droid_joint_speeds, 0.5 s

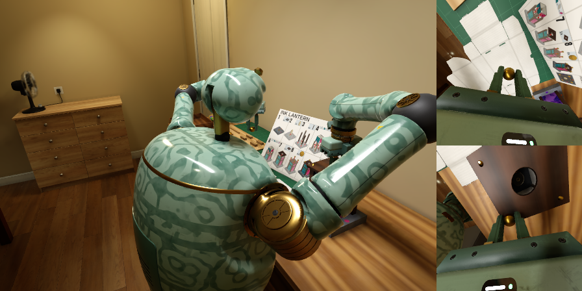R joints 138 18 -117 96 152 -89 18, 476 -64 223, -2 1 -100, 96 -29 -2, 23. L joints 143 61 -123 90 149 -117 105, 500 406 244, -1 -1 -100, 66 -75 0, 24. Torso joints 257. Base. Camera -220 -542 660, 45 80 -39, 86 -51 -6

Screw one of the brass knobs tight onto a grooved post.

[0.03, 0.01, -0.03, 0.02, -0.01, 0.04, 2.21, 1.00, 0.01, 0.00, 0.00, 0.00, 0.01, -0.01, 0.00, 1.00, -0.002, 0.000, 0.000, 0.000]
